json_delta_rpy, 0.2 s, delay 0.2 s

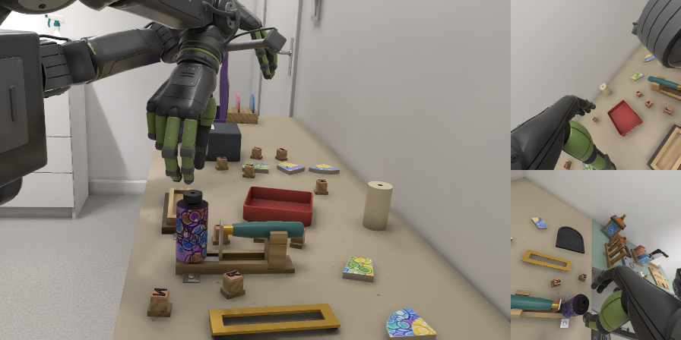R 420 -21 154, 0 0 -100, -7 -100 0, 44, tips 15 17 124, 24 76 125, 6 76 125, -10 40 66, -22 39 60. L 415 253 260, 0 0 -100, -100 0 0, 96, tips 15 12 123, 21 -106 124, 4 -106 125, -13 -107 122, -28 -104 102. Base. Camera 615 -640 358, -16 94 -30, 98 19 6

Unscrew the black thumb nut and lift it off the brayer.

{"right": {"position": {"x": 0.2, "y": 0.8, "z": -11.3}}}
